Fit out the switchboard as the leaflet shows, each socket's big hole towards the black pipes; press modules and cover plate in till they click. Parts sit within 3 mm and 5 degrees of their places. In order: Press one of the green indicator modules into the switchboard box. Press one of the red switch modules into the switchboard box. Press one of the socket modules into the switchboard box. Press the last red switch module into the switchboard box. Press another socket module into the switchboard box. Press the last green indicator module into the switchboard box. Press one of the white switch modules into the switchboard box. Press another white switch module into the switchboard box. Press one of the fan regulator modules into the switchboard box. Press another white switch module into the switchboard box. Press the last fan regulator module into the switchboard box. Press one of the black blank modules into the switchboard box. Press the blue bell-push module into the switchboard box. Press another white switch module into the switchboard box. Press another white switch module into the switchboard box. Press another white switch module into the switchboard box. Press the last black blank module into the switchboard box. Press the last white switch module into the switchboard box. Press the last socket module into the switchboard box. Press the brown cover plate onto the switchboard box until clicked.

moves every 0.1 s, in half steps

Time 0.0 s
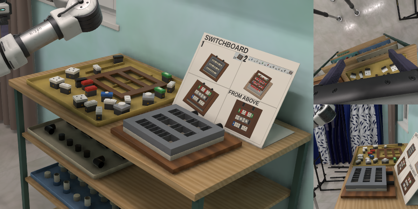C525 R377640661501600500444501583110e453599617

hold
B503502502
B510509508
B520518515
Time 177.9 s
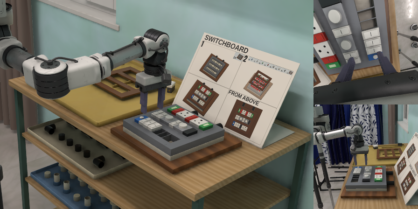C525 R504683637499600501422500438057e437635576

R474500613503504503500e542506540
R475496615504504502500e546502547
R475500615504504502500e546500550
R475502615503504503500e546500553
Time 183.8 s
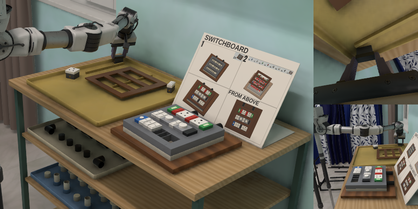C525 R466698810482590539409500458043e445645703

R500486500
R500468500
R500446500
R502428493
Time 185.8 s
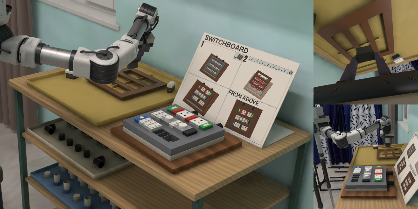C525 R485676730479590537414501449043e466645630

R525500391500494500500e480512416
R525502391e478510423
R526500392499496501500e474506424
R528500391499496501500
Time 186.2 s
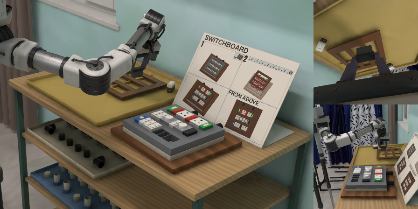C525 R490676708477590536416500446043e461647613

R525500391500494500500
R525502391e468506435
R525500391500496500500e469502442
R525500391499496501500e467498443
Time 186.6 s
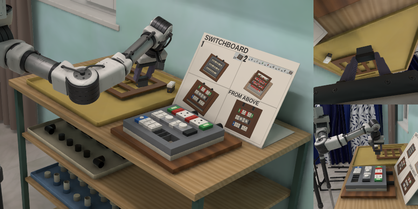C525 R495676685476590536418500443043e454648599

R525500391500496500500e468502450
R526500392500496500500e470498455
R526500392500496500500e468482453
R525500391499496501500e470468455
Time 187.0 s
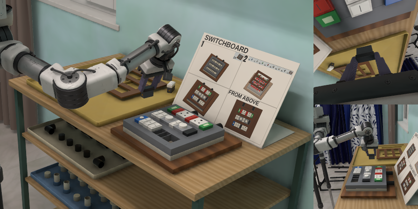C525 R500676662475590535419500441043e447647588

R525500391499496499500e469468458
R525500394500496500500e475456463
R526500392500496500500e479464471
R526500392500496500500e481462476
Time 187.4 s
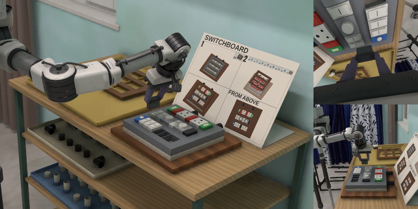C525 R506676639474590534421500439043e442640581

R523504395500496500500e482468481
R521504402499496499500e488474487
R519508417e495492494
R514512438e497500497
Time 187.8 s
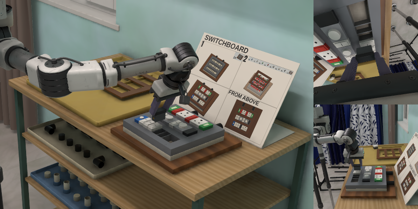C525 R510677619473590533422500437043e439635578

R507514464500498500500e499500499
R504512483e500500500
Re501504501
R501502499
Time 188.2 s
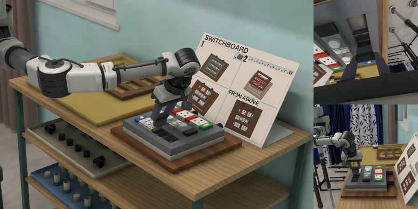C525 R511679616473590533423500436043e439636578

R500500500
hold
R499504501
R498510504
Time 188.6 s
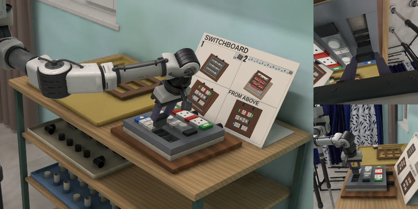C525 R511680616473590533423500436043e439636578

R498516504
R499522501
R500526500
R500530500
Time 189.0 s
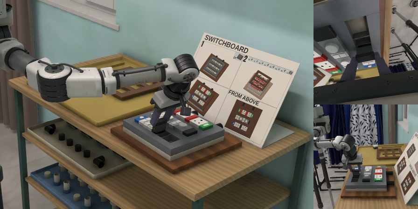C525 R510685617473590533423500436043e439639578

R500532500
R500534500e500512500
R500534500e500510500
R500538500e501516501
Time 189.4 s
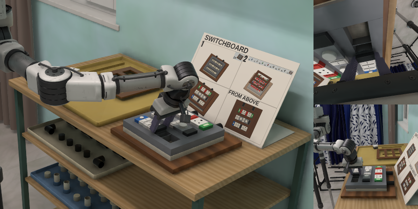C525 R511690616473590534423501436043e439641578

R500536500e497514500
hold
R499520501
R499508501497500500500
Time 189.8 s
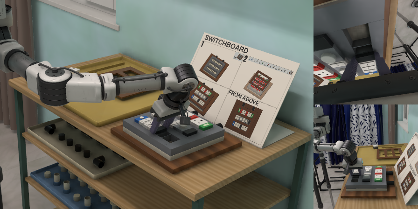C525 R511691616473590534423501436043e439642578

R499502501
hold
hold
R500502500499500501514
hold
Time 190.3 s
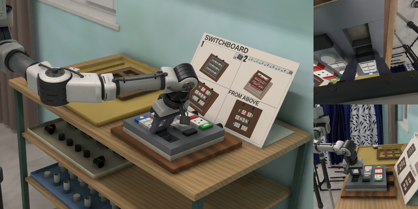C525 R511691616473590533423500436043e439642578

hold
hold
hold
hold
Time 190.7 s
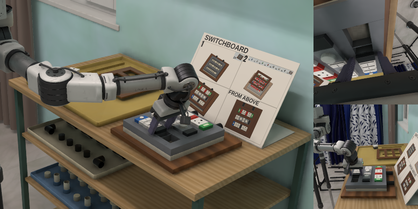C525 R511691616472590533423500436057e439641578

R500494500
R500486500
R500472506
R501462513499500499500
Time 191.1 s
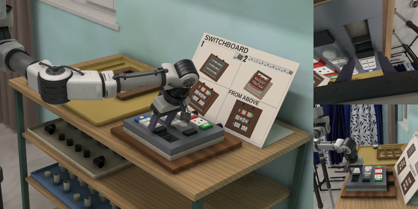C525 R510687617472590533423500436057e439640578

R504462531497496497500
R507470558493492493500e515474513
R507482585491490490500
R510492600488488490500
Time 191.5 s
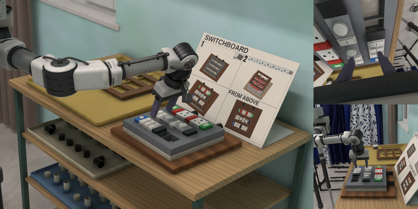C525 R512682631476594526427500432057e442636581

R512496605488488490500
R512500608489486488500e542484549
R511502607489486488500e540484550
R511502607488486487500e541486557
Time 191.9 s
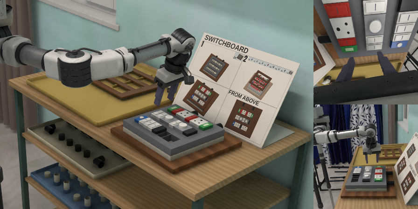C525 R514682653482597516434500425057e451633591

R512502608489488485500e542488564
R512500608491488487500e538484568
R512500608491486487500e536486572
R512500608491486487500e536486581
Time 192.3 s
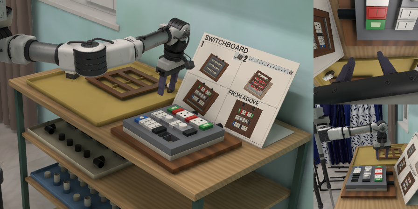C525 R517682676490599507442500419057e459630605

R512500608491488484500e534482585
R511504607491488484500e527490583
R512498608492486485500e525486593
R512502608492486485500
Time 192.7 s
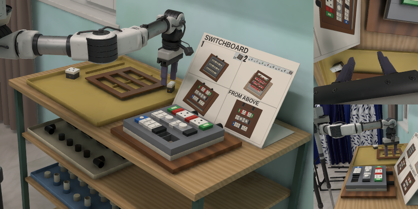C525 R520682698500600500450500414057e465627624

R512502608491486484500
R512500608492488483500
R512506605494488484500e504494602
R511516601495488486500e498498599
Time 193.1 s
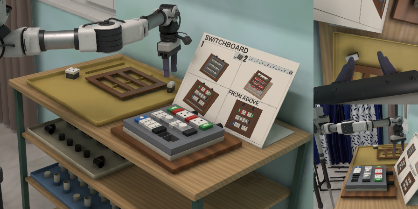C525 R522683721511599495458500409057e468626645

R510528585494488487500
R507540561495490488500
R505540536496492490500
R504532516499496493500
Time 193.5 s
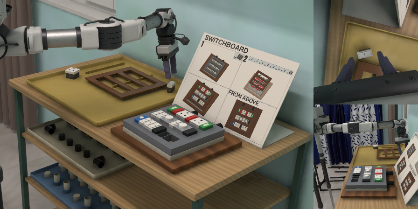C525 R524690732519598492464499407057e466629660

R501520504499498496500
hold
hold
hold
R503506500
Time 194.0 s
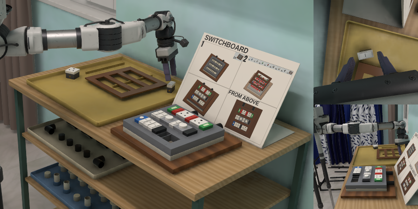C525 R524692733520598492465500406057e466630660

R504514499
R504526499
R504534499
R503530500
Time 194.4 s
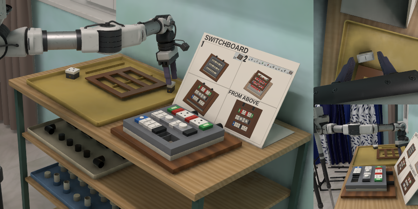C525 R525696733520598492465500406057e466633661

R500520500
hold
hold
hold
R500500500500500500460
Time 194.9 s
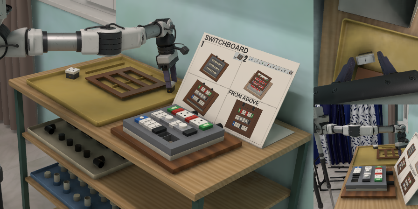C525 R525699733520598492465500406057e466634661

R500500500500500500460
R500500500500500500460
R500500500500500500460
R500500500500500500490
R500500500500500500490
R500496500500500500490
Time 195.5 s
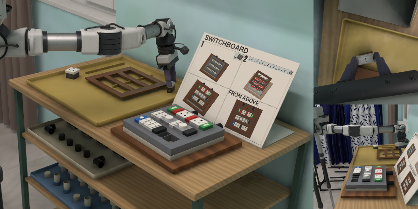C525 R525699733520598492465500406043e466634661

R500488500
R500468500
R500448500e499470496
R500434497e499458496
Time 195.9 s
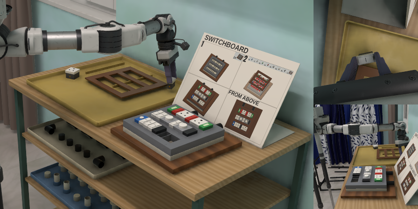C525 R525693733520598492465500406043e466631660

R501426489500502500500
R498430472500506500500
R497444449500508500500
R495464426500510500500
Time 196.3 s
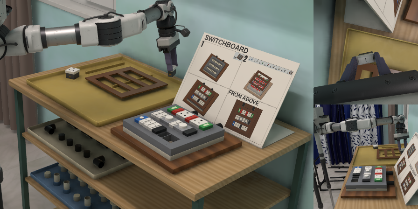C525 R524679727521597491462500408043e467623654

R494478408501512501500e503480408
R493488395501514501500e499482401
R494494389500514500500
R492498391499512501500
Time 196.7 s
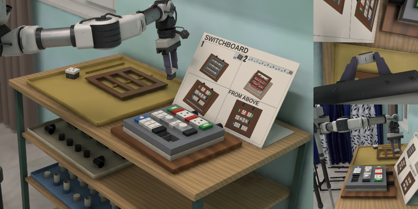C525 R523676706520598490453501412043e466620633

R492500391499512501500
R492500391500514500500e477490410
R491500389500514500500
R491500389499512501500
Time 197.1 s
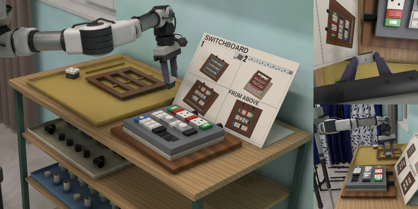C525 R521676683519597488445500417043e461619614

R492500391499512501500
R492500391500514500500e461496422
R492500391500514500500e455496422
R492500391500514500500e455494430
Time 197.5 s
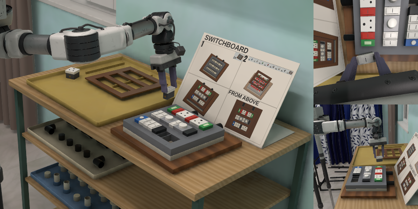C525 R519676660518597486437500422043e453619597

R492500391500512500500e453498434
R492500391499512501500e451498437
R491498389499514501500e449498441
R492500391500514500500e451502447
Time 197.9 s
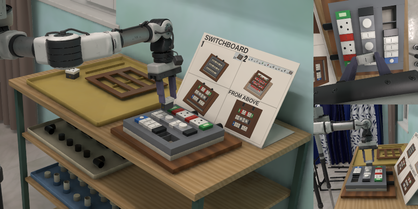C525 R517676637516598485430500428043e443618583

R492502393500512500500e449502450
R492506402500512500500e452502457
R492510418500510500500
R497510440500508500500
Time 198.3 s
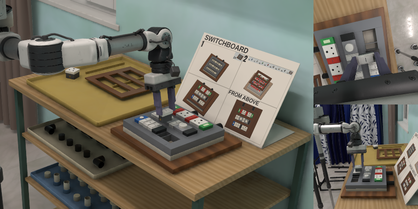C525 R515677616515598484424500435043e433619574

R497512464
R498510483499502501500
R499506493
hold
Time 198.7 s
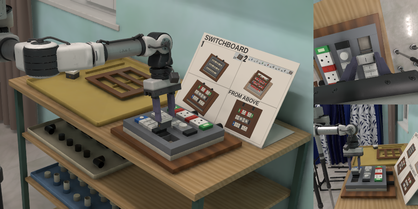C525 R515679611514598483423500436043e431620572

hold
hold
R499510501
R499520501
R499526501
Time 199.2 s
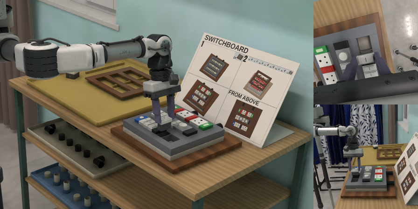C525 R515681611514598483423500436043e431621572

R499526501
R499528501
R500530500
R501532501e499510499
